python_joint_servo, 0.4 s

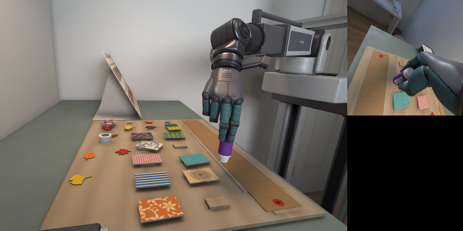R joints -23 86 126 23 -56 -40, 655 340 961, 0 0 -100, 57 82 0, 18, tips 15 28 121, 23 63 123, 6 60 122, -8 29 64, -17 31 57. Torso joints 706. Base. Camera 908 666 1100, -36 -90 -26, -93 36 5
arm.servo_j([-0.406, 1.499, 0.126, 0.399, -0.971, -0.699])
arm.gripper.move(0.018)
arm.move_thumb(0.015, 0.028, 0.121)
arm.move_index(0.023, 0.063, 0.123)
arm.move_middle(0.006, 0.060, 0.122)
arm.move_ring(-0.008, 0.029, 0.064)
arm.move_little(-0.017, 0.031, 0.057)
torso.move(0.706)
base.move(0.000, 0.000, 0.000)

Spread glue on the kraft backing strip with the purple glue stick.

arm.servo_j([-0.497, 1.486, 0.120, 0.462, -1.010, -0.818])
arm.gripper.move(0.004)
arm.move_thumb(0.017, 0.047, 0.114)
arm.move_index(0.022, 0.052, 0.120)
arm.move_middle(0.005, 0.051, 0.118)
arm.move_ring(-0.008, 0.029, 0.063)
arm.move_little(-0.016, 0.031, 0.058)
